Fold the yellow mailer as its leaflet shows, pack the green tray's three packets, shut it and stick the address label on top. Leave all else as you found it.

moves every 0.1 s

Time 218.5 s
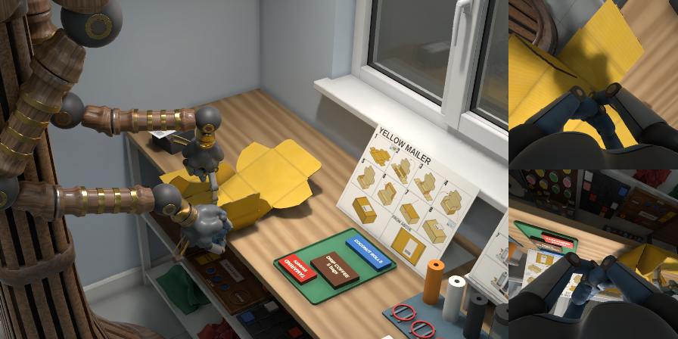C533 R478817647552579532482473595068t500521647i473499607m500608679r522513616e352726584 L452829742485595528452468582064t500479647i473501606m502395680r523487615e361748714

R481490535e498497495
R485494534497497503500e505504500
R491495533493495506500e518512501
R500498532489492509500e534523506
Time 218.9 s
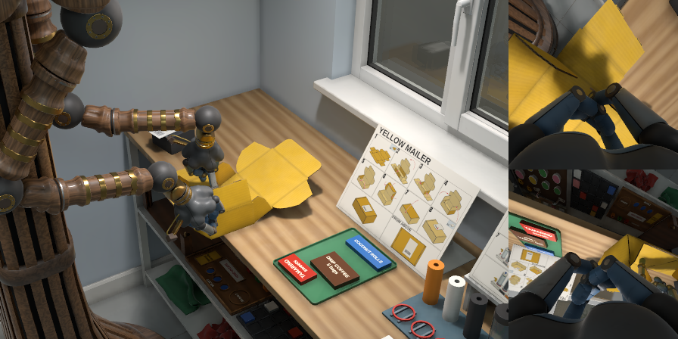C533 R471814661546584529479479595068t500521647i473499607m500608679r522513616e355728584 L452829742485595528452468582064t500479646i473501606m502395680r523487615e361748714

R507502530486489513500e547531516
R513505527485487515500
R517508524484487516500e561532533
R516509519486489515500e558526531
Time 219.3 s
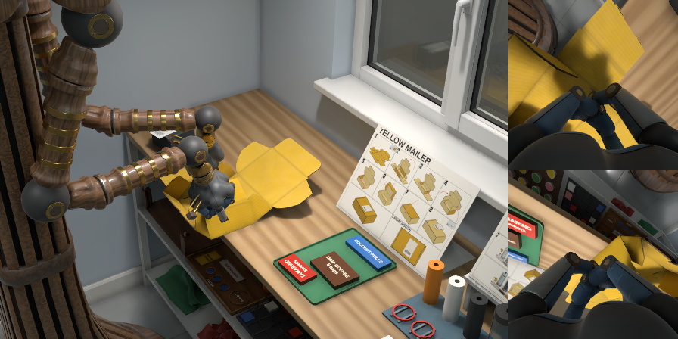C533 R475817671526595517466492594068t500521646i474499607m500609679r523513616e377741594 L452829742485595528452468582064t500479646i474501607m502395680r523487614e361748714

R514508514489491512500t500513477e551518523
R513502508493492511500
R515495502497493511500
R520488495499493512500
